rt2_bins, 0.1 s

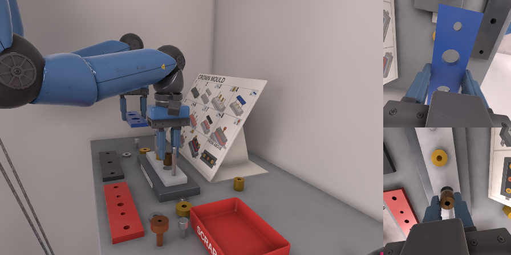R 446 3 940, 0 0 -100, 100 0 0, 25. L 407 253 987, 0 0 -100, -100 0 0, 54. Base. Camera 269 -539 1159, 39 88 -26, 92 -40 3

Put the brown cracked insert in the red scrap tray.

0 128 128 141 128 128 128 223 128 128 128 128 128 128 147 128 128 128
